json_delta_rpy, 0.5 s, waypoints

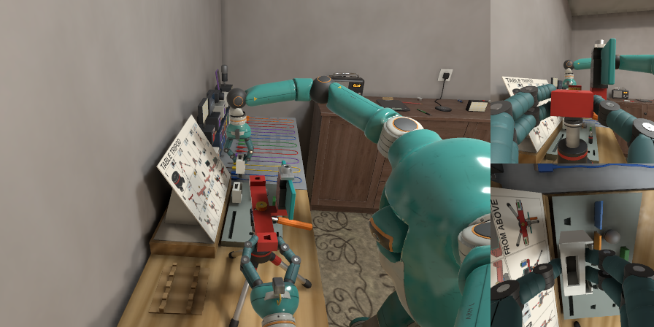R 550 -444 178, -5 0 -100, -100 0 5, 17, tips 0 -17 144, 12 17 146, -12 17 146. L 442 127 276, 16 -93 34, -98 -18 -2, 35, tips 0 27 145, 12 -26 146, -12 -25 146. Base. Camera 453 655 747, 6 -88 -47, -100 -8 1

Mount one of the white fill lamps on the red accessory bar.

{"right": {"position": {"x": -18.0, "y": 85.4, "z": 84.9}, "rotation": {"roll": -0.1, "pitch": 0.3, "yaw": 1.9}, "grip": 0.02, "thumb": {"thumb_x": 0.0, "thumb_y": 31.2, "thumb_z": -18.2}, "index": {"index_x": 0.0, "index_y": -26.9, "index_z": -12.4}, "middle": {"middle_x": 0.0, "middle_y": -26.8, "middle_z": -12.0}}, "left": {"position": {"x": 1.4, "y": -1.5, "z": -0.6}, "rotation": {"roll": 0.2, "pitch": 0.9, "yaw": 0.5}, "grip": 0.16, "thumb": {"thumb_x": 0.0, "thumb_y": -34.9, "thumb_z": -15.0}, "index": {"index_x": 0.0, "index_y": 28.0, "index_z": -11.0}, "middle": {"middle_x": 0.0, "middle_y": 28.1, "middle_z": -11.1}}, "base": {"forward": 0.0, "left": -0.1, "turn_left": 0.0}}
